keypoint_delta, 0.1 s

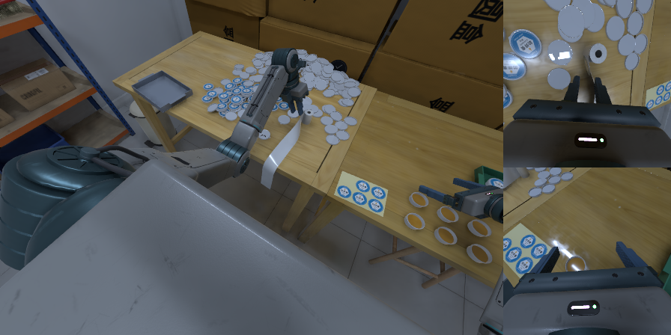R 584 524 267, -15 63 76, 98 -2 20, 110. L 183 525 609, 36 93 -6, 66 -30 -69, 27. Camera 602, 0 84 54, 100 0 0

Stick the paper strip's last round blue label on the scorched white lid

R501501500 L573489509446524482425506534
